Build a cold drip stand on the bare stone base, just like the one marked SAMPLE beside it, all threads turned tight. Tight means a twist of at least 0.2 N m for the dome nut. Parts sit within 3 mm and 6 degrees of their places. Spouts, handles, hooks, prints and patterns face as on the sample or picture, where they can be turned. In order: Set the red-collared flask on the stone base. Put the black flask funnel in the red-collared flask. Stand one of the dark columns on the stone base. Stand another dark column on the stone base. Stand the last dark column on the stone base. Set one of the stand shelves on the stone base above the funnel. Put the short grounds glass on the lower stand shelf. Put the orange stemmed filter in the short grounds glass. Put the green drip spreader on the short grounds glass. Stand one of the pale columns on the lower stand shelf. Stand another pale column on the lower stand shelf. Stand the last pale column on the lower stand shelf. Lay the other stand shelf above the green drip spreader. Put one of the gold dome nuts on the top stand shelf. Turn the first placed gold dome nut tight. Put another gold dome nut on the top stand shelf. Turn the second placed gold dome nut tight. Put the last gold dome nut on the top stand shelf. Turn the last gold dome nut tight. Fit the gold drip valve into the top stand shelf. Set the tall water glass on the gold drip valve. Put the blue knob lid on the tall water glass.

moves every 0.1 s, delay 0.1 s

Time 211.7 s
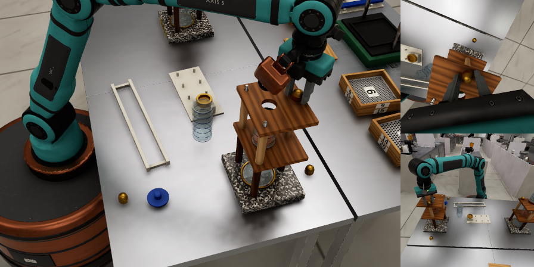C548 R553677434500600500581500441033

R499498501500431499500
R499498501500431499500
R499498500500431500500
R498498500500431500500
R498498500500431500500
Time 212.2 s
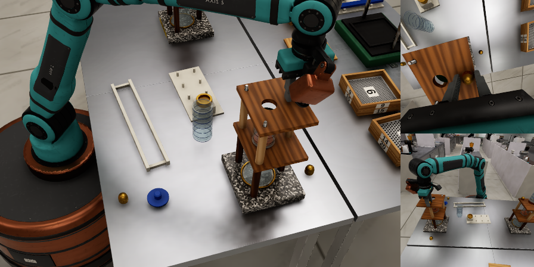C548 R554677434500600500594500535033

R498498500500431499500
R499499500500431499500
R499499500500431500500
R499499500500431500500
R498498500500431500500
